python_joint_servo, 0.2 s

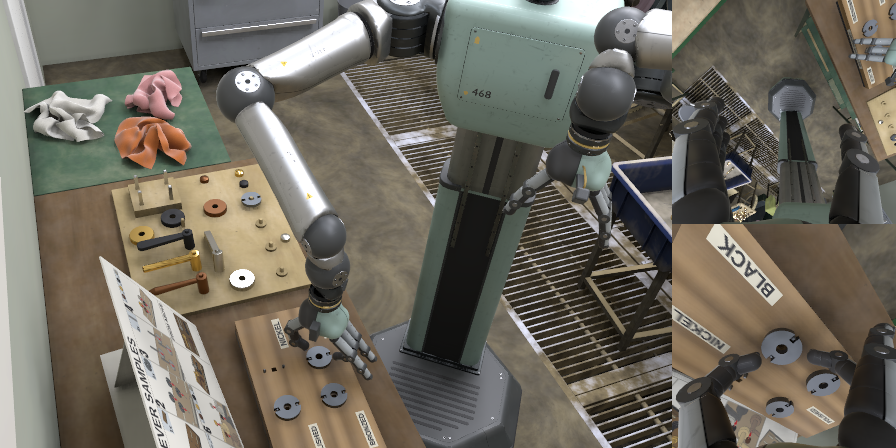R joints 81 40 -110 96 -64 -10 56, 512 -224 59, 4 1 -100, 3 100 1, 47, tips 0 -33 129, 23 97 134, 0 32 131, -23 101 130. L joints 129 33 -96 125 -84 35 -88, 395 117 428, 0 0 -100, 0 -100 0, 126, tips 0 76 145, 23 -74 147, 0 -74 147, -23 -74 147. Torso joints 878. Base. Camera 1307 -10 1160, -71 -18 -68, -31 95 6
right.servo_j([1.421, 0.696, -1.913, 1.667, -1.115, -0.182, 0.977])
right.gripper.move(0.047)
right.move_thumb(0.000, -0.033, 0.129)
right.move_index(0.023, 0.097, 0.134)
right.move_middle(0.000, 0.032, 0.131)
right.move_ring(-0.023, 0.101, 0.130)
left.servo_j([2.248, 0.578, -1.677, 2.186, -1.458, 0.614, -1.528])
left.gripper.move(0.126)
left.move_thumb(0.000, 0.076, 0.145)
left.move_index(0.023, -0.074, 0.147)
left.move_middle(0.000, -0.074, 0.147)
left.move_ring(-0.023, -0.074, 0.147)
torso.move(0.878)
base.move(0.000, 0.000, 0.000)

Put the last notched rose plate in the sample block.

right.servo_j([1.450, 0.711, -1.895, 1.700, -1.154, -0.168, 0.997])
right.gripper.move(0.048)
right.move_index(0.023, 0.104, 0.127)
right.move_middle(0.000, 0.032, 0.130)
right.move_ring(-0.023, 0.102, 0.130)
